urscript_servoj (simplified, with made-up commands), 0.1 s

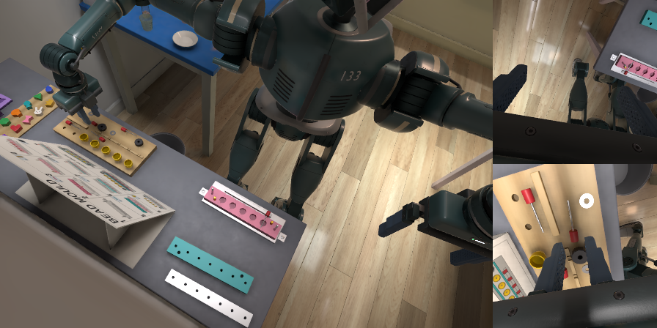R joints 99 109 -108 103 -95 81 96, 265 -572 61, 0 0 -100, -99 17 0, 25. L joints 128 49 -98 97 118 -108 51, 416 242 359, 0 1 -100, 0 -100 -1, 110. Torso joints 362. Base. Camera 635 -37 773, -50 -6 -86, -34 93 13
right: servoj([1.7248, 1.8951, -1.8925, 1.8056, -1.6647, 1.4114, 1.6679])
right: rq_move(197)
left: servoj([2.2321, 0.8551, -1.7054, 1.7015, 2.0522, -1.8774, 0.8911])
left: rq_move(0)
set_torso([0.362])
set_base([0.000, 0.000, 0.0000])

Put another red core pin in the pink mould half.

right: servoj([1.6984, 1.8793, -1.9415, 1.8087, -1.6737, 1.3378, 1.6472])
set_base([0.000, 0.000, -0.0003])
